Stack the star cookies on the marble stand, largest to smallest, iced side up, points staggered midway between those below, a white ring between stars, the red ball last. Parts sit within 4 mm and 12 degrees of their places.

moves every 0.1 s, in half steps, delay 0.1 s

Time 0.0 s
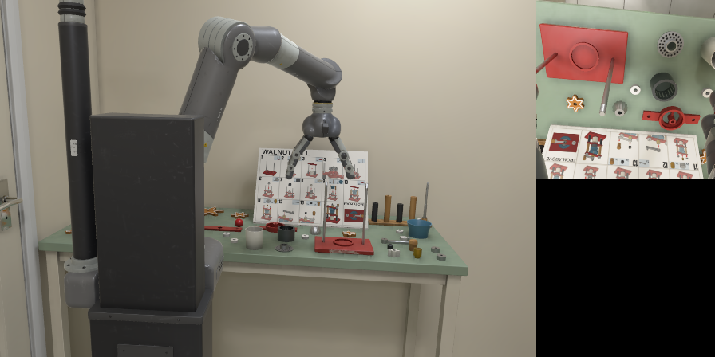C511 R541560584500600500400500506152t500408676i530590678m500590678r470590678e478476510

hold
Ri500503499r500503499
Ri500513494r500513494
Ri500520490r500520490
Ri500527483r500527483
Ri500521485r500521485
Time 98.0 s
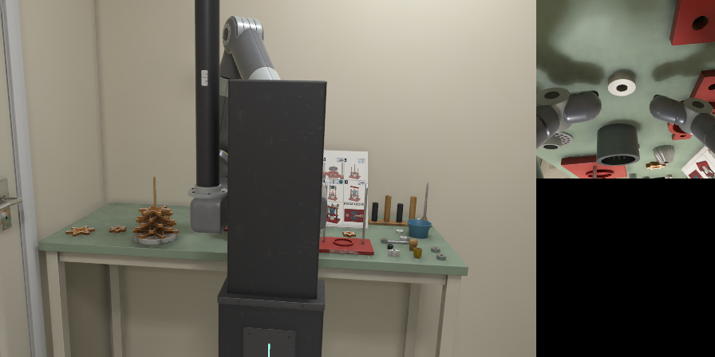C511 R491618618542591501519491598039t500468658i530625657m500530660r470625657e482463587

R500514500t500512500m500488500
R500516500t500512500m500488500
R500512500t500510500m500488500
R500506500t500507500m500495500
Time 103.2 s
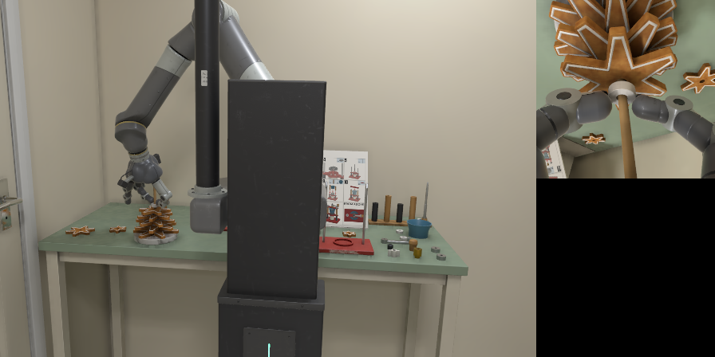C511 R411594608513591540417488554016t500476659i530601673m500515660r470603672e465456565

Ri500504498r500503498
Ri500504498m500495497r500504498
Ri500501499r500502499
Ri500499500m500496498r500499501
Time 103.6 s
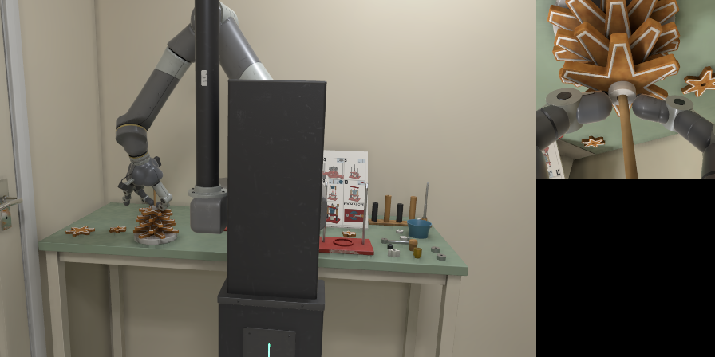C511 R411595608513591540417488554016t500477658i530607671m500516661r470607670e464457565

Rt500501499m500499499r500498501
R500498500t500499500m500501500
R492492492t500497500m500502500
R483486482500498500500t500496500m500504500
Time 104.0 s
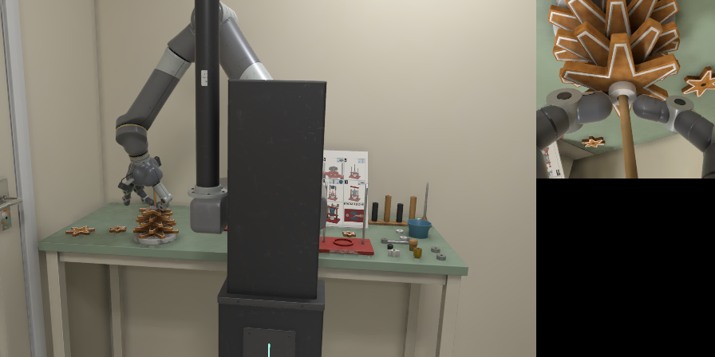C511 R411595608513591540417488554016t500477658i530605671m500516660r470605671e465457565

R473480474498490500500t500493500i500506497m500510500r500506496
R466476471497482503500t500496500i500511493r500512492
R461478475497474503500t500499500i500514490r500513491
R456482480495468503500i500511491m500502500r500511492
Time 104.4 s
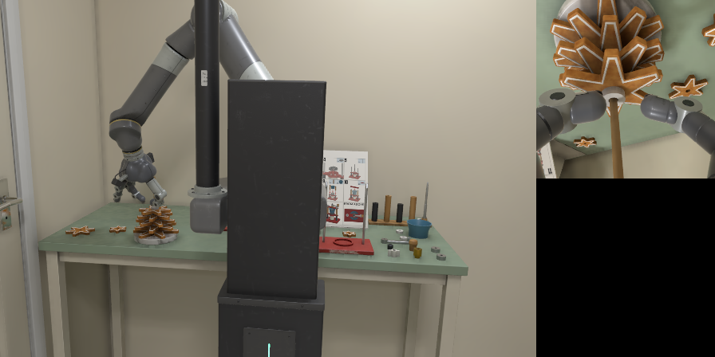C511 R405591603509592539413488548030t500471658i530611668m500524661r470611667e465455563

R452486487495464503500i500508493r500508494
R451490492494464501500i500505496r500505496
R450496496494466501500r500503497
R447502501495466503500i500501499
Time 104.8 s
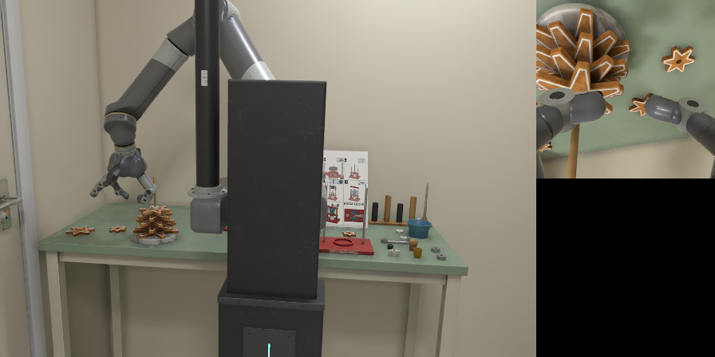C511 R394588599498593537404488524031t500472658i530623658m500526661r470623658e467455563

R448506505493464504500
R451508510492464502500
R452512514494466501500
R452516514494466501500
